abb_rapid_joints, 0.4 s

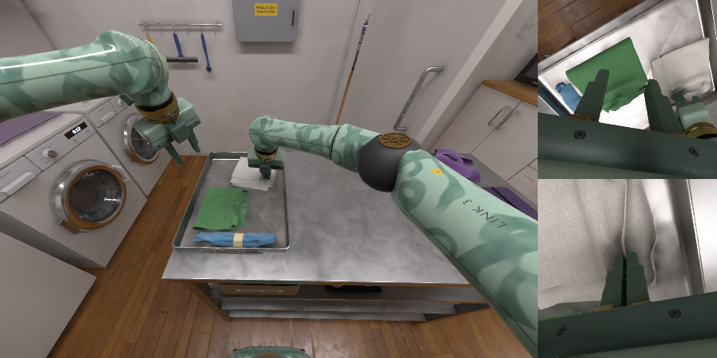R joints 95 -4 -104 47 111 -83 83, 628 8 28, 21 0 -98, -10 -99 -2, 2. L joints 115 44 -95 104 124 -104 -38, 529 206 202, 23 0 -97, 74 -65 18, 41. Torso joints 299. Base. Head 0 45. Camera 163 0 477, 71 0 -71, 0 -100 0
T_ROB_R: MoveAbsJ [95.2,-3.9,-104.2,47.1,110.9,-82.9,83.4], vmax, fine, tool0;
T_ROB_R: g_MoveTo 2.0;
T_ROB_L: MoveAbsJ [114.8,44.3,-95.2,103.8,123.8,-104.2,-38.4], vmax, fine, tool0;
T_ROB_L: g_MoveTo 40.9;
Set_torso [299.1];
Set_base [0.0,0.0,0.0];
Set_head [0.0,45.0];

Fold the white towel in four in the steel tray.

T_ROB_R: MoveAbsJ [96.5,-1.2,-104.5,53.3,111.1,-83.2,87.8], vmax, fine, tool0;
T_ROB_R: g_MoveTo 2.3;
Set_base [0.0,0.2,0.0];
Set_head [-0.1,45.0];
